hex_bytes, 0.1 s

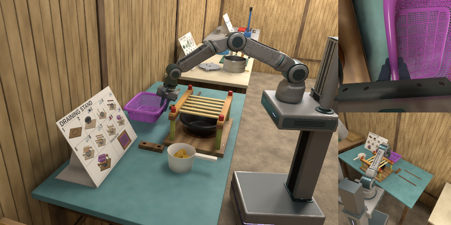R -4 673 1463, -20 98 6, -94 -21 28, 15. Base. Camera 771, 2 43 90, 100 -4 0

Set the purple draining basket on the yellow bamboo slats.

7FD7EB6CE800800800E6B800800800
